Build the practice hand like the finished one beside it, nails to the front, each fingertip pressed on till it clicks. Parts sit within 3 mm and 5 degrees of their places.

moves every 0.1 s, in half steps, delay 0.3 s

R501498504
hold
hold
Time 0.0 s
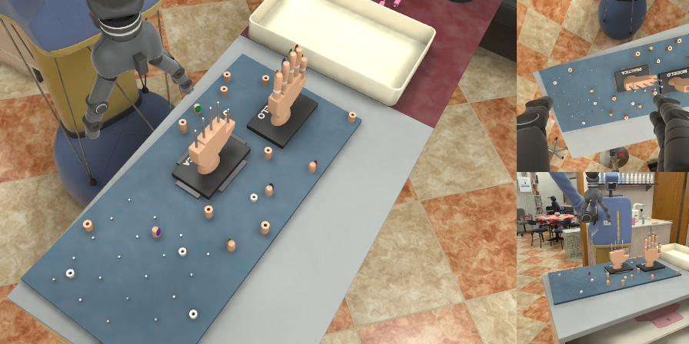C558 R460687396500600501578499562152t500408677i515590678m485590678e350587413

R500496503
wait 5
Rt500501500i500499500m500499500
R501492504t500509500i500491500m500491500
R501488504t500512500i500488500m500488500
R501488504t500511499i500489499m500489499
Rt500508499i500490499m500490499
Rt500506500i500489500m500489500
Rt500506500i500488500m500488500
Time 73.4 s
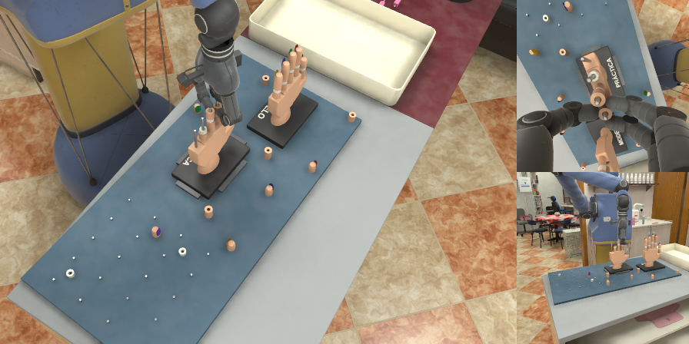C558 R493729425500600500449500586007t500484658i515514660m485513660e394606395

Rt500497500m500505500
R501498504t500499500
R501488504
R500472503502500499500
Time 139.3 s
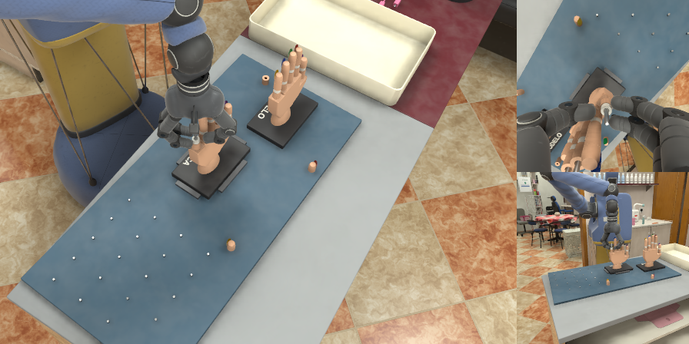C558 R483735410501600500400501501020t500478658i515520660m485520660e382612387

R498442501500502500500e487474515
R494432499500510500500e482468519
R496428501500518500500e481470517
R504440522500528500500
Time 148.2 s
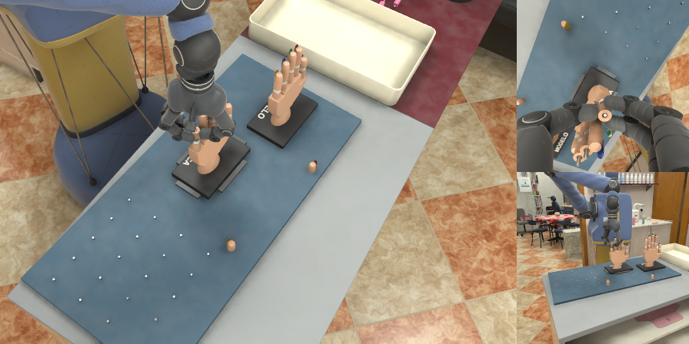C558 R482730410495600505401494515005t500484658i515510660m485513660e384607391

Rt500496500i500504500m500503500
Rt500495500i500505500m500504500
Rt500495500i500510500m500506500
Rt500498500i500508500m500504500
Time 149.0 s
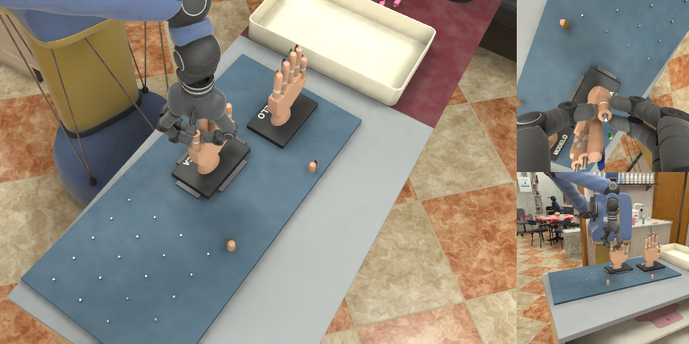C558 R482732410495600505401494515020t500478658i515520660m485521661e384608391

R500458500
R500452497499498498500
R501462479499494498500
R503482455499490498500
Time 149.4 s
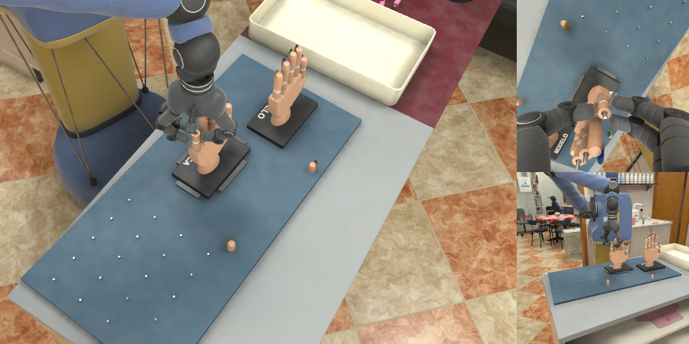C558 R482730410495600505401494515023t500477658i515522660m485522661e384606392

R511510439499490498500e506508495
R522540433497494500500e522524489
R530558434496498498500e534538482
R534566439e536546478
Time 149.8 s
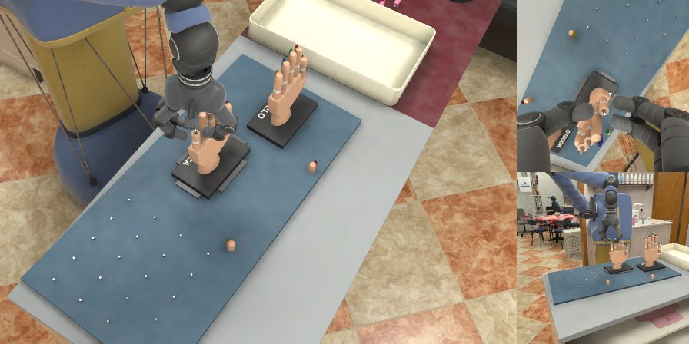C558 R482723402496600504401496510024t500476658i515522660m485523661e381604393

R534568442498502497500e537550476
R534570446496504495500
R534570446495504496500
R536570445496504498500e535582466
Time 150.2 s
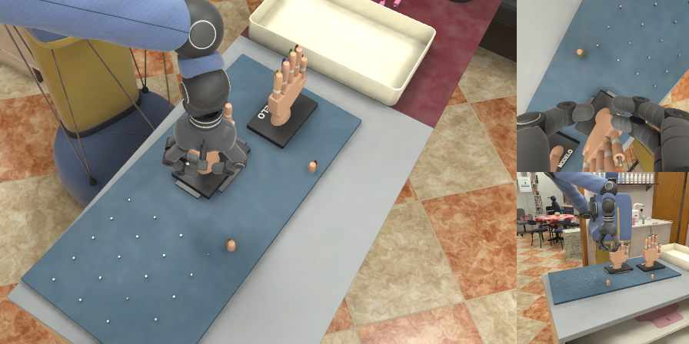C558 R489736387497600503400496509024t500476658i515522660m485523661e389613389

R536568448498504497500e532584466
R531568451498504497500
R526552462495504496500
R519536475
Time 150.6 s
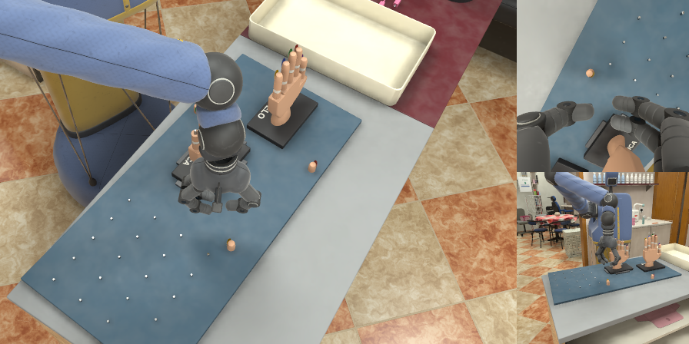C558 R496750376498600502401498511024t500476658i515522660m485523661e395623385

R510516487
R503506498
hold
hold
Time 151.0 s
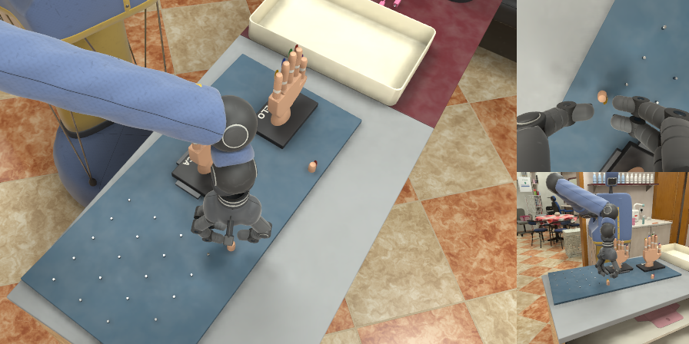C558 R502762367499600501401499514024t500476658i515522660m485523661e402634382

R502498503
R502508503
R501520502
R500530503
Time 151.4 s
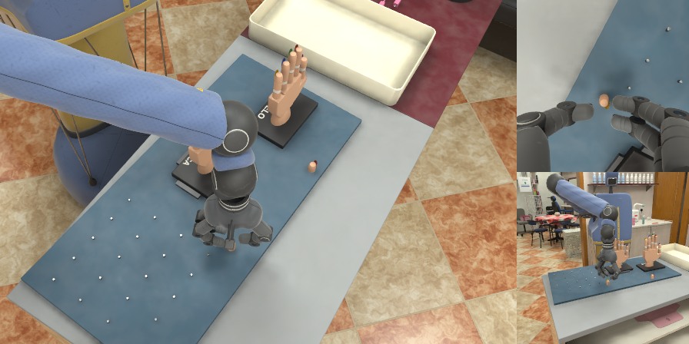C558 R502763366500600500401500514024t500476658i515522660m485523661e402634382

R500534503
R500528503
R501518502t500505500i500496499m500495499
R500508503t500506500i500495499m500494499
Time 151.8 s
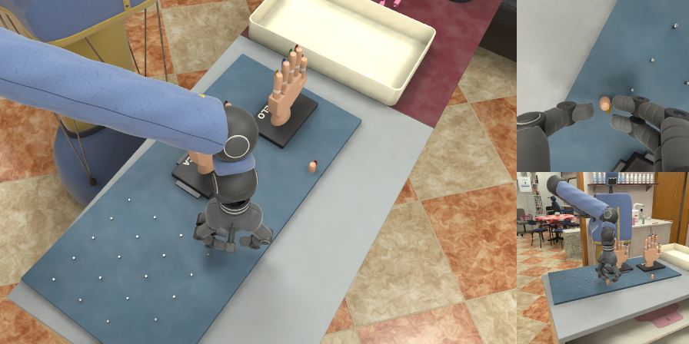C558 R502769366500600500401500514024t500476658i515522660m485523661e403638381

R500502503i500495500
Rt500503500i500495500m500495500
Rt500502500i500496500m500495500
Rt500503500i500495500m500495500
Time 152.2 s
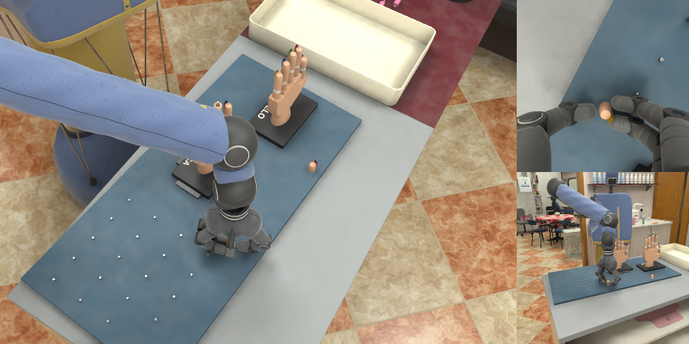C558 R502773366500600500401500514017t500480658i515520660m485519660e403640380

Rt500498500i500495500m500501500
R500498503t500498500i500495500m500501500
Rt500501500i500501500m500499500
Rt500504498i500501499m500497499
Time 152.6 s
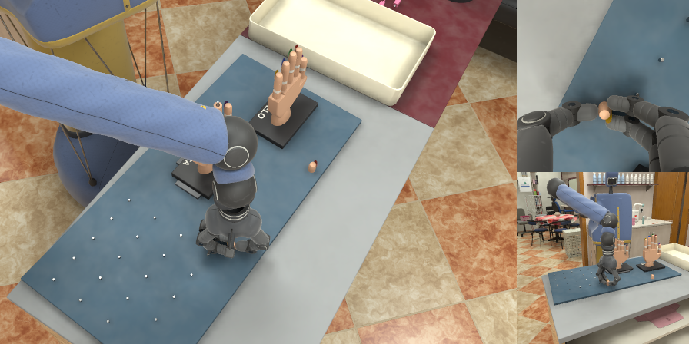C558 R502773366500600500401500514009t500483659i515514660m485514660e403640380

Rt500506497i500500498m500495498
R501494504t500506497i500497498
R499478506i500496498m500494497
R496458508t500505498
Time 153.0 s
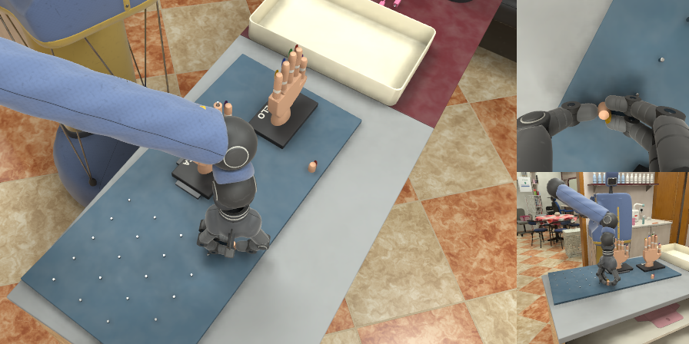C558 R502773366500600500401500514008t500483658i515513660m485514660e403640380

R489436521t500506498i500496499m500493497
R479420536500498500500e471450512
R471414547500496500500t500506497i500496499m500493497
R466414558t500507496i500495498m500492496
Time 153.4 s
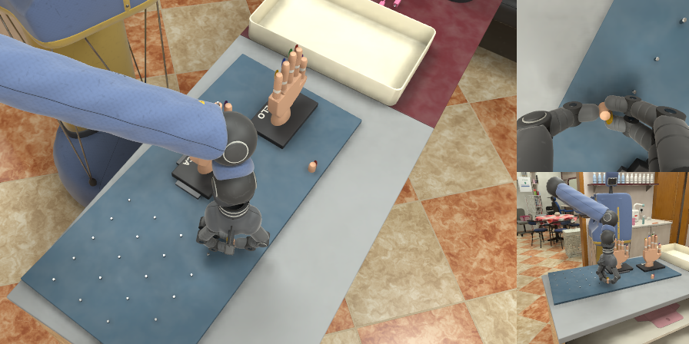C558 R501767367500600500401500514006t500484658i515512659m485514660e400635381

R465416562501496502500t500508495i500494497m500491495
R465418562t500508496
R463420564501496502500m500490495
R464420565501496502500t500508496i500495498e462452519
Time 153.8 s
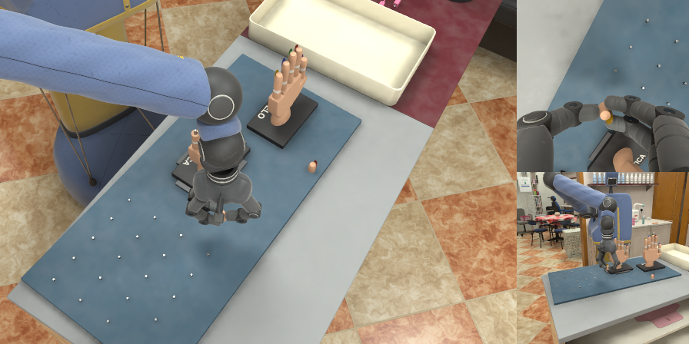C558 R496751376501600499401501512005t500485658i515511659m485514660e393625383

R467422568e466452521
R467426573e467458520
R474436575501502502500
R481446575501506502500
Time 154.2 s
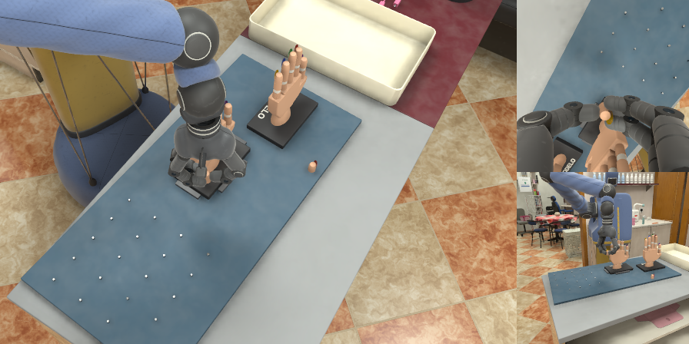C558 R488734389501600499400501509004t500485658i515510659m485513660e382614386

R489460561501508502500
R497476545502506503500
R501490524
R502496509t500507497i500496498m500491496
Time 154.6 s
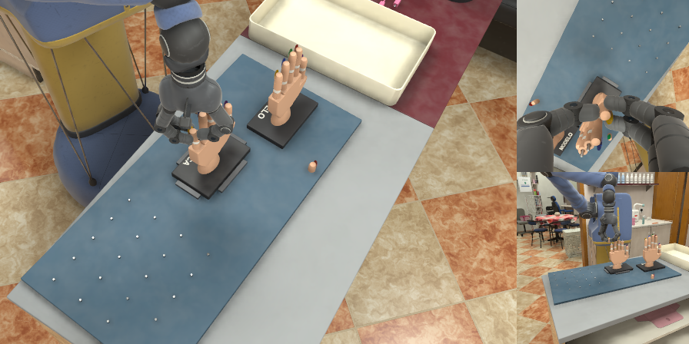C558 R481719406501600499401501512004t500485658i515510659m485513660e375605391

Rt500505498i500497499m500492497
hold
R501498504
R502508503501498502500m500492496
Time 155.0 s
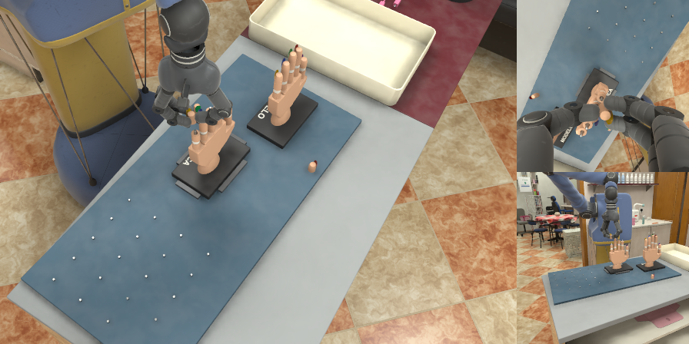C558 R481717410500600500401500514004t500485658i515510659m485513660e376604392

R506518501501494504500
R507524500502490506500
R507522502502492506500e526506501
R504518505501496504500
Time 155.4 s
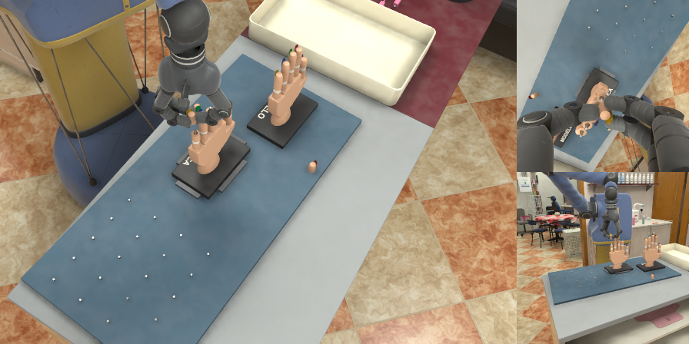C558 R481718410499600500401499513005t500485658i515510659m485513661e377604392

R501512504
R500510503
R500508503
R500504503
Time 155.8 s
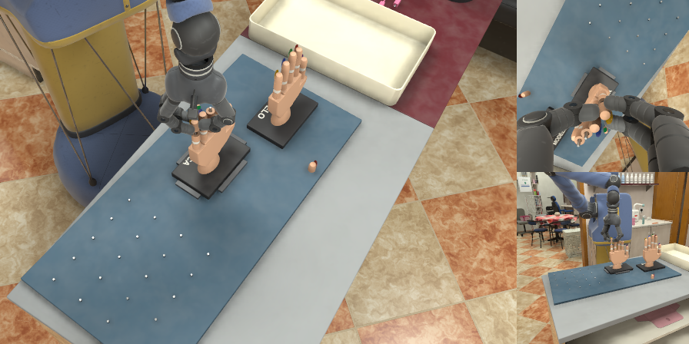C558 R482723410495600502400495508005t500484658i515510659m485513661e383606392

R500502503t500507497m500491495
Ri500496498
R500502503500498500500t500508496i500495498m500490495
hold
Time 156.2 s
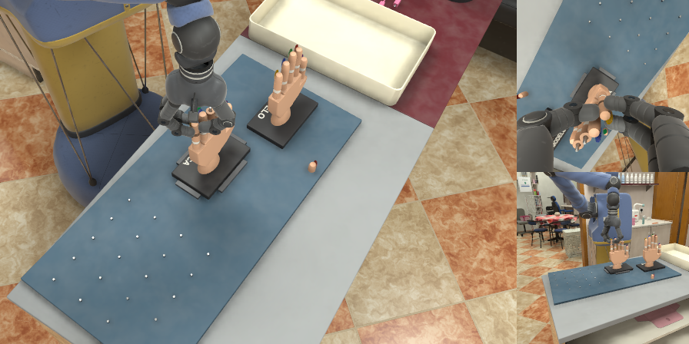C558 R482725410495600501400495508005t500485658i515510659m485513660e383606391

Rm500490495
hold
R501506504
R501510504
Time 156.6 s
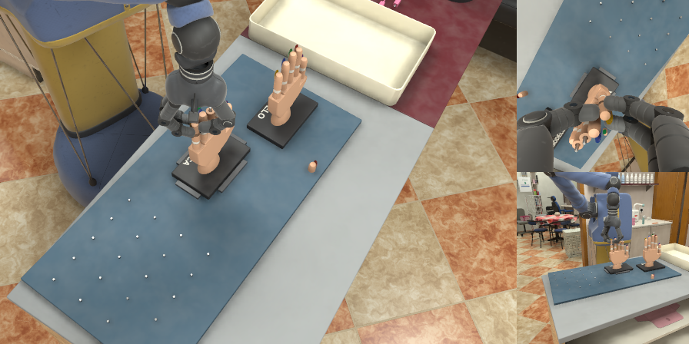C558 R482725410495600502400495507004t500485658i515510659m485513660e383607391

R500514503
R500516503
R500518503
R500520503
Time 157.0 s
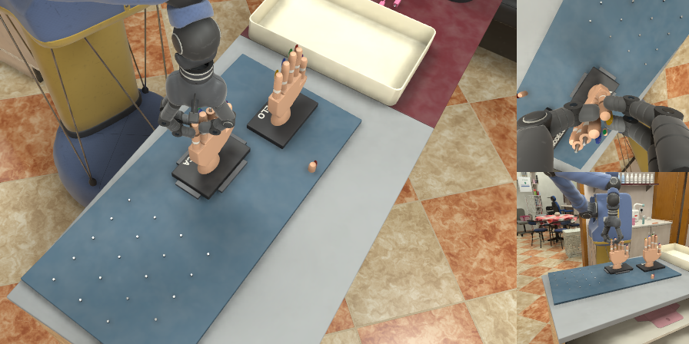C558 R482726410495600502400495507004t500485657i515510659m485513660e383607391

R500524503t500508497i500495498m500492497
R500526503
hold
hold
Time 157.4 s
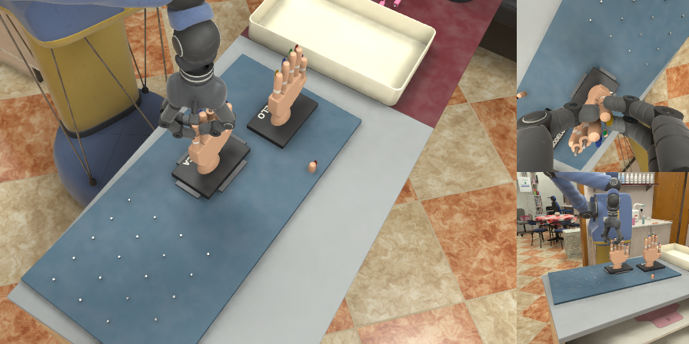C558 R482727410495600501400495507003t500485656i515509658m485513659e383608391

R497510502
R497502502t500504499i500497500m500495499
R498496504t500502500i500499500m500498500
R498492504t500499499i500500499m500500499
R498492504t500498499i500502499m500502499
